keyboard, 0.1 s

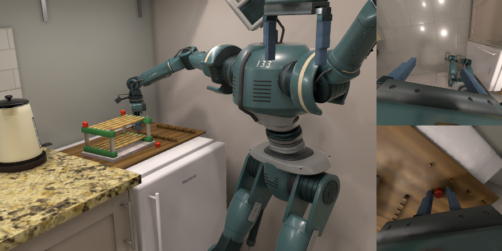R -261 507 1832, 0 100 0, -19 0 98, 33. L 192 81 741, 0 100 0, -56 0 83, 110. Base. Camera 535, -1 27 96, 100 4 0

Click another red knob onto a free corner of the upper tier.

R> x23
